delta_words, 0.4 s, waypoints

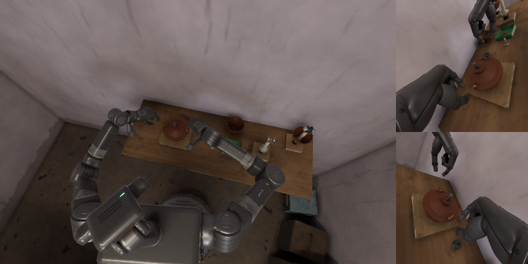R -39 1014 477, -12 97 19, -55 -23 80, 10, tips 15 29 124, 15 65 126, 7 44 74, -10 41 65, -22 39 60. L -247 1013 528, 19 98 12, -84 22 -50, 9, tips 15 -29 124, 15 -64 126, 6 -43 73, -10 -40 66, -22 -39 59. Base. Camera 1988, -1 91 42, 100 1 0

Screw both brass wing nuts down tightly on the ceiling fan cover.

R right 42 up 29 near 40 tipaway 13 cw 3 tipleft 9 close 1t500500500i500500500m500500500r500499500l500500500 L left 56 up 29 near 16 tipaway 8 tipright 14 open 1t500500500i500501500m500500501r500500500l500500500 B500500500
